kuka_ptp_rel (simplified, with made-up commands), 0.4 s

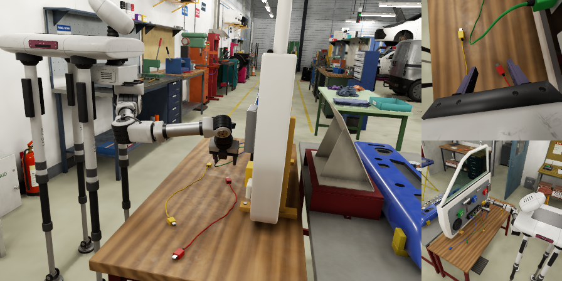R joints 73 83 -81 82 -61 92 -79, 738 -179 96, 0 61 -80, 100 1 0, 65. Torso joints 500. Base. Camera 911 -1401 546, -18 94 -28, 98 20 4

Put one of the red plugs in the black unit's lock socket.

PTP_REL {A1 -4.74, A2 -0.70, A3 -1.57, A4 -7.73, A5 -1.06, A6 8.48, A7 -16.12}
